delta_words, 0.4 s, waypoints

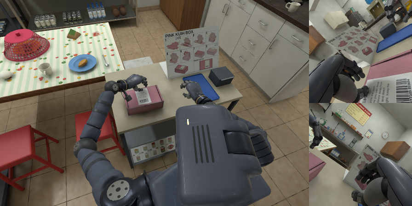R 185 682 601, -23 77 60, -28 -64 71, 25, tips 16 26 124, 21 66 125, 4 67 126, -12 67 122, -28 69 109. L -50 722 658, 37 86 34, -65 50 -57, 19, tips 16 -31 124, 21 -64 125, 4 -65 125, -12 -66 122, -27 -68 110. Base. Camera 1596, 2 80 60, 100 -3 0

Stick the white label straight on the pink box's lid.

R down 1 away 1 tipaway 0 open 1t500500500i500500500m500500500r500500500l500500500 L down 9 away 1 tipaway 0 open 5t498506501i500500500m500500500r500500500l500500500 B500500500
